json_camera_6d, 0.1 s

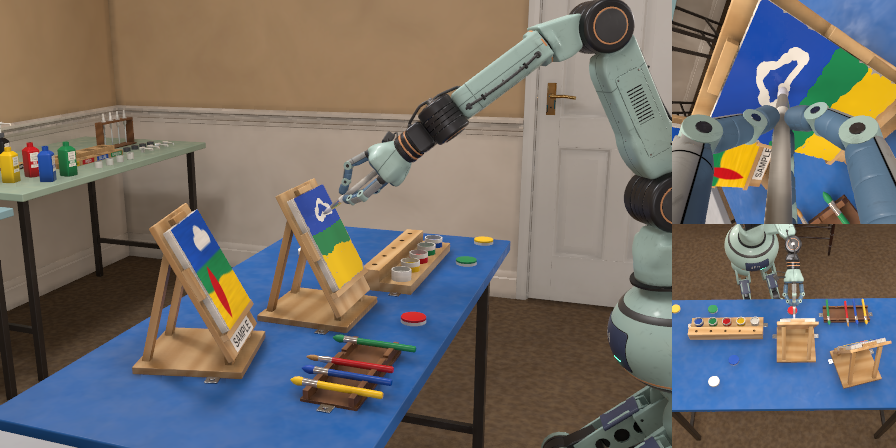R 26 -60 1618, -71 56 43, 60 80 -3, 6, tips 0 -12 145, 9 4 144, -10 5 145. Base. Camera 608, -1 -97 -25
{"arm": {"position": [0.026, -0.060, 1.618], "rotation": [0.359, -0.233, 0.904, 0.602, 0.798, -0.033], "gripper": 0.006, "thumb": [0.000, -0.012, 0.145], "index": [0.009, 0.004, 0.144], "middle": [-0.010, 0.005, 0.145]}, "base": [0.000, 0.000, 0.000]}

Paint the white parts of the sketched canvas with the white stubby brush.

{"arm": {"position": [0.031, -0.067, 1.635], "rotation": [0.360, -0.234, 0.903, 0.603, 0.797, -0.034], "gripper": 0.000, "thumb": [0.000, 0.002, 0.137], "index": [-0.005, -0.007, 0.134], "middle": [0.003, -0.006, 0.136]}, "base": [0.000, 0.000, 0.000]}
